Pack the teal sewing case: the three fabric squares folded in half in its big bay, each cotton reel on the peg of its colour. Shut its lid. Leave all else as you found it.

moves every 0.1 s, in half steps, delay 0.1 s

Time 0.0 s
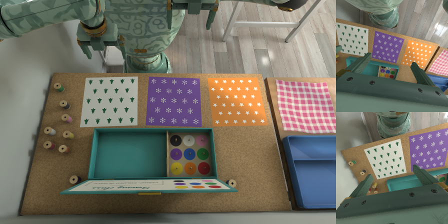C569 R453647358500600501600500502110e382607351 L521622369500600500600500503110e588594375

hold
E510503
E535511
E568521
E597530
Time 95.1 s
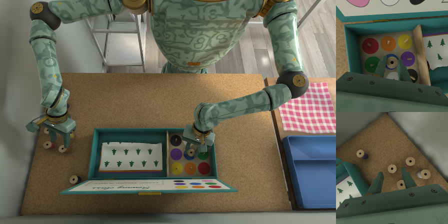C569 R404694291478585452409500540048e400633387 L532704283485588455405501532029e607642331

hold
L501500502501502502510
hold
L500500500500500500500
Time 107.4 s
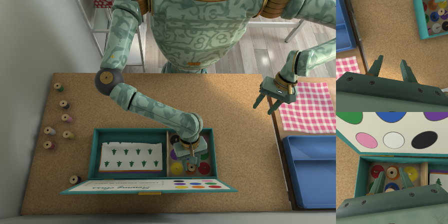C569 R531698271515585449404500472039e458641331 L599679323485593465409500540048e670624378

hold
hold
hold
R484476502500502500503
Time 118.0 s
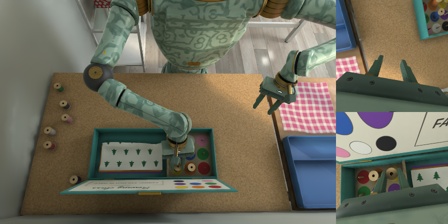C569 R517700270506585447401500489028e451639332 L599679323485593465408500540048e670624378

R501510502
R501510502
R500510500
R500510500
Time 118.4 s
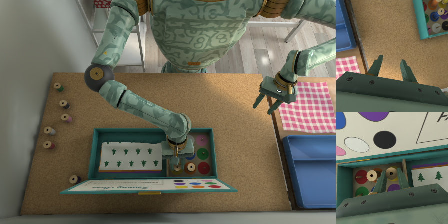C569 R517702270506585447401500489028e451640332 L599679323485593465408500540048e670624378

R501510502
R499510502
R498506501
hold
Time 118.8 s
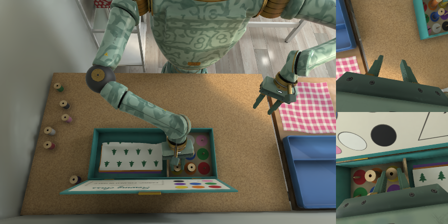C569 R517704270506585447401500489028e452642332 L599679323485593465408500540048e670624378

hold
hold
R501498502500500500510
hold
hold
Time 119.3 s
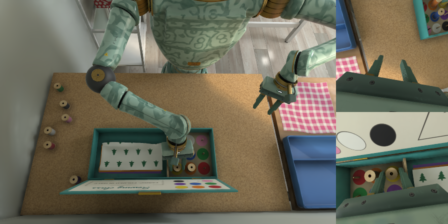C569 R517704270506585447401500489038e452642332 L599679323485593465408500540048e670624378

hold
R499492502
R500478506
R499468511
R499466513
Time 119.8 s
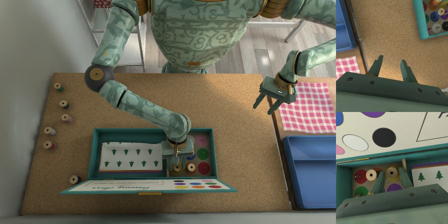C569 R517700271506585447401500489038e450640332 L599679323485593465409500540048e670624378

R498474509
R499486504
hold
hold
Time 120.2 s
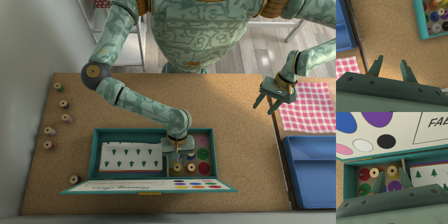C569 R517697272506585447401500489038e449637332 L599680323485593465408500540048e670624378

R484476502500502500503
R468454505500506500506
R463446509500506500500
R459452510500508500500
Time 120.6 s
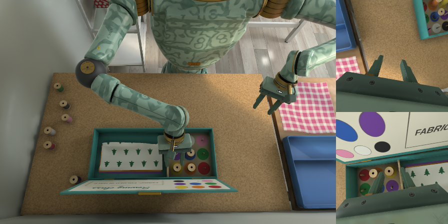C569 R512689273504585447400500492044e445633334 L599679323485593465409500540048e670624378

R434470511500514500500
R406490514501522502500
R392500516501526502500
R392502516500528500500
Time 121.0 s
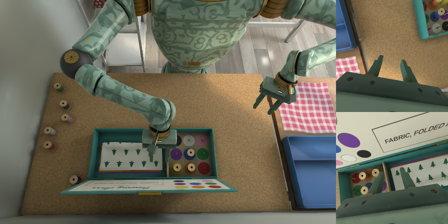C569 R494686276496585447400500507044e433630340 L599679323485593465409500540048e670624378

R393504518500528500500e442492544
R393504518500528500503
R395502518500528500500
R393502518502528499500
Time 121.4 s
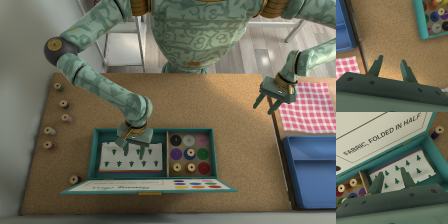C569 R470687279486585449404500527047e420629350 L599679323485593465409500540048e670624378

R393502518502526501500
R393502520501526502500
R393502520501528502500
R393502518500528500500
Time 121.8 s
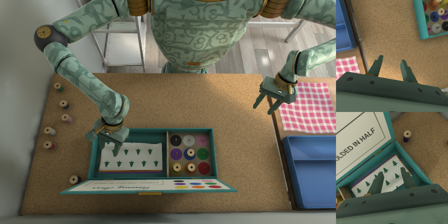C569 R447687283476585453411500546047e411629361 L599679323485593465409500540048e670624378

R393502518500528500500
R393502520500528500500
R393500520501526502500e479492542
R395500520499526502503e481488537
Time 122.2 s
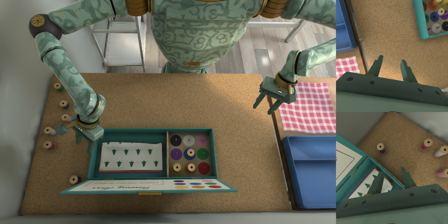C569 R424688287467585459422500563047e405628372 L599679323485593465409500540048e670624378

R395500520498528501500
R397504519500526500500
R409510516501520502500
R423520514501514502500
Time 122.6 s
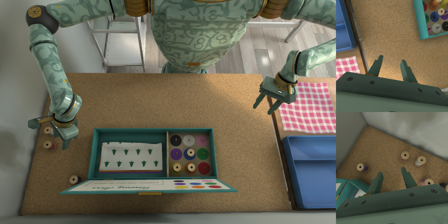C569 R402689291460585466435500576050e403628378 L599679323485593465408500540048e670624378

R431524514500512500500
R437522512500510500500
R460512507
hold
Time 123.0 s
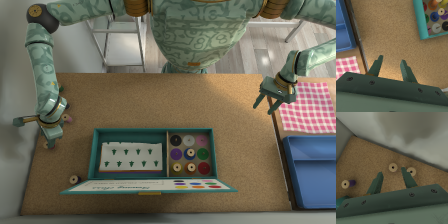C569 R389694293458585469441500581050e402629380 L599679323485593465408500540048e670624378

R501498502
hold
R500502500
R495516497
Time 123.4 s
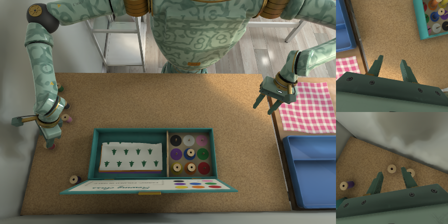C569 R389694293457585469441500581050e402629380 L599679323485593465408500540048e670624378

R492530494
R489536491
R490536493
R492528494
